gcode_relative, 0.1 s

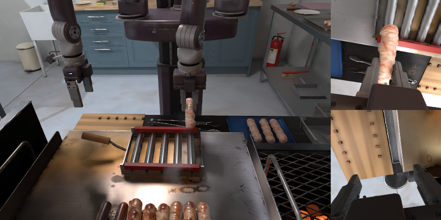R 335 -335 223, 0 0 -100, 100 0 0, 94. L 385 33 216, -1 1 -100, 0 -100 -1, 25. Base. Camera 1025 13 625, -83 -7 -55, -7 100 -3

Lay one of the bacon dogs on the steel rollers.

T2 G91 G1 X13.0 Y-20.9 Z-0.4 A0.0 B0.0 C0.0 S25.1
